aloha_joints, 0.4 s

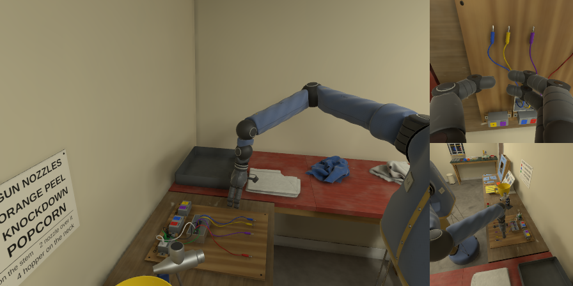R joints 98 59 -111 112 -68 -4 54, 704 -367 92, 11 8 -99, 2 100 8, 20, tips 0 -22 159, 15 21 160, -15 21 160. Torso joints 794. Base. Camera 512 789 842, 23 -91 -36, -97 -25 1
[1.719, 1.026, -1.946, 1.963, -1.188, -0.069, 0.940, 0.13, 0.000, -0.022, 0.159, 0.015, 0.021, 0.160, -0.015, 0.021, 0.160, 0.794, 0.000, 0.000, 0.000]

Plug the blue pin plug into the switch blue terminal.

[1.669, 1.025, -1.969, 1.966, -1.259, -0.074, 1.121, 0.13, 0.000, -0.022, 0.159, 0.015, 0.021, 0.160, -0.015, 0.021, 0.160, 0.794, 0.000, 0.000, 0.000]
